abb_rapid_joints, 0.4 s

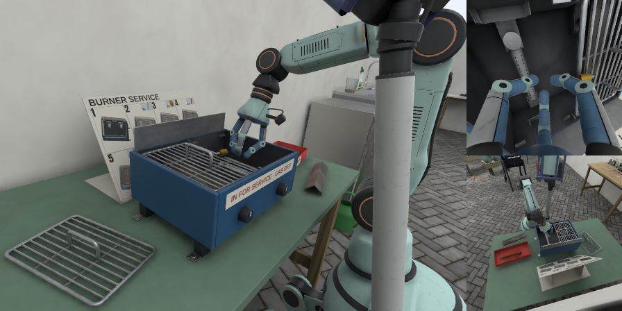R joints -6 -19 115 22 66 -52, 342 122 920, 4 38 -93, 64 70 32, 23, tips 0 -20 146, 17 10 146, -17 10 146. Torso joints 19. Base. Camera -52 696 1173, 55 -75 -36, -78 -62 10
MoveAbsJ [-6.0,-18.6,114.8,22.2,66.5,-52.4], vmax, fine, tool0;
g_MoveTo 23.4;
Set_thumb [0.0,-19.9,146.3];
Set_index [17.0,9.9,146.2];
Set_middle [-16.9,9.8,146.1];
Set_torso [18.9];
Set_base [0.0,0.0,0.0];

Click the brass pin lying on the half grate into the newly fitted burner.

MoveAbsJ [0.9,-19.7,118.0,36.6,67.6,-37.2], vmax, fine, tool0;
g_MoveTo 25.9;
Set_thumb [0.0,-20.8,146.8];
Set_index [18.5,10.9,146.8];
Set_middle [-18.0,10.4,146.6];
